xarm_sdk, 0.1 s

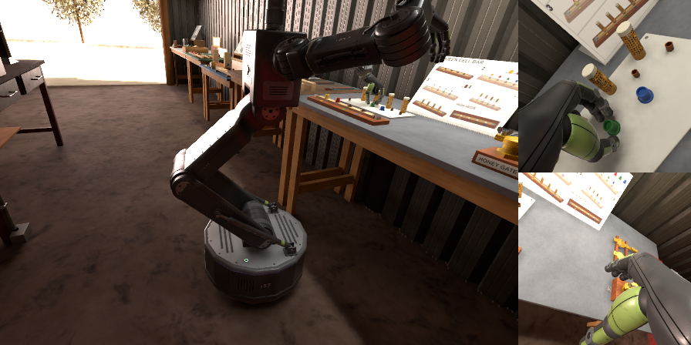R 408 -275 1095, 0 0 -100, 100 0 0, 96, tips 15 -12 123, 21 106 124, 4 106 125, -13 107 122, -28 104 102. L 624 208 854, 5 -1 -100, -99 14 -5, 28, tips 15 -25 124, 24 -68 125, 6 -68 125, -10 -40 66, -21 -39 59. Base. Camera -242 -1052 1132, 20 87 -45, 98 -20 5
right.set_servo_cartesian([408.4, -275.3, 1094.6, -179.9, -0.1, 89.9])
right.set_gripper_position(850)
right.move_thumb(14.9, -12.0, 123.1)
right.move_index(21.1, 105.6, 124.2)
right.move_middle(3.9, 106.3, 125.3)
right.move_ring(-12.5, 106.7, 121.6)
right.move_little(-28.1, 104.3, 102.2)
left.set_servo_cartesian([623.5, 207.5, 854.0, -177.1, 0.0, -97.9])
left.set_gripper_position(248)
left.move_thumb(15.5, -25.0, 124.4)
left.move_index(24.2, -67.9, 125.1)
left.move_middle(5.8, -68.2, 125.0)
left.move_ring(-9.7, -40.3, 66.3)
left.move_little(-20.9, -38.9, 59.3)
base.move(0.0, 0.0, 0.0)

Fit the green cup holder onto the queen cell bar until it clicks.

right.set_servo_cartesian([408.2, -275.5, 1094.6, -179.9, -0.1, 90.0])
left.set_servo_cartesian([623.6, 206.6, 850.2, -177.0, 0.0, -97.9])
left.set_gripper_position(252)
left.move_thumb(15.5, -25.1, 124.5)
left.move_index(24.0, -68.6, 125.1)
left.move_middle(4.9, -67.9, 125.0)
left.move_ring(-9.7, -40.3, 65.5)
left.move_little(-20.7, -39.0, 59.4)
